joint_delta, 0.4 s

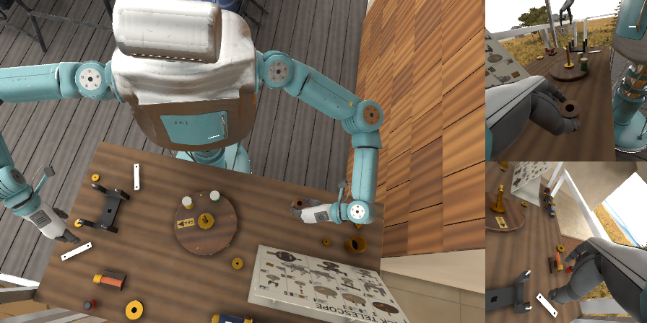R joints 69 95 -65 121 94 -50 -4, 412 -380 225, 0 0 -100, 87 50 1, 46, tips 15 5 125, 15 89 125, 6 43 74. L joints 53 64 -61 80 122 -81 -53, 383 324 94, -50 -20 -84, -38 92 0, 20, tips 15 -23 124, 15 -71 125, 6 -43 64. Torso joints 323. Base. Camera 577 82 1122, -34 6 -94, 10 99 2

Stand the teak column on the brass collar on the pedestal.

Rt500500500i500501500m500500500 L539469511653461564697485t501488497i501512497m500499499 B500500500
